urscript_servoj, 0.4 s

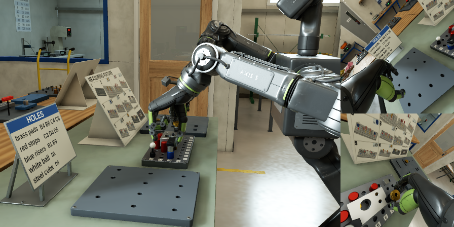R joints 118 5 -120 101 93 -91 146, 450 -55 82, 0 0 -100, 51 -86 0, 35, tips 15 22 124, 24 72 125, 6 72 125, -10 40 62, -22 39 57. L joints 83 89 -66 117 85 -70 20, 422 386 156, 0 0 -100, -99 17 0, 28, tips 15 -17 124, 15 -77 125, 6 -43 75, -10 -40 66, -22 -39 60. Torso joints 409. Base. Camera 296 1172 399, 14 -96 -22, -99 -15 2
servoj([2.0665, 0.0935, -2.0906, 1.7648, 1.6319, -1.5875, 2.5521]) # right
rq_move(162) # right
set_thumb([0.015, 0.022, 0.124]) # right
set_index([0.024, 0.072, 0.125]) # right
set_middle([0.006, 0.072, 0.125]) # right
set_ring([-0.010, 0.040, 0.062]) # right
set_little([-0.022, 0.039, 0.057]) # right
servoj([1.4478, 1.5546, -1.1545, 2.0484, 1.4889, -1.2213, 0.3478]) # left
rq_move(180) # left
set_thumb([0.015, -0.017, 0.124]) # left
set_index([0.015, -0.077, 0.125]) # left
set_middle([0.006, -0.043, 0.075]) # left
set_ring([-0.010, -0.040, 0.066]) # left
set_little([-0.022, -0.039, 0.060]) # left
set_torso([0.409])
set_base([0.000, 0.000, 0.0000])

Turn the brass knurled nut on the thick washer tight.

servoj([2.0516, 0.3991, -2.0559, 2.0932, 1.1466, -1.2509, 1.9022]) # right
set_middle([0.006, 0.073, 0.125]) # right
set_ring([-0.010, 0.040, 0.065]) # right
set_little([-0.021, 0.039, 0.060]) # right
servoj([1.4479, 1.5540, -1.1543, 2.0467, 1.4890, -1.2216, 0.3465]) # left
set_index([0.016, -0.078, 0.125]) # left
set_little([-0.021, -0.039, 0.060]) # left
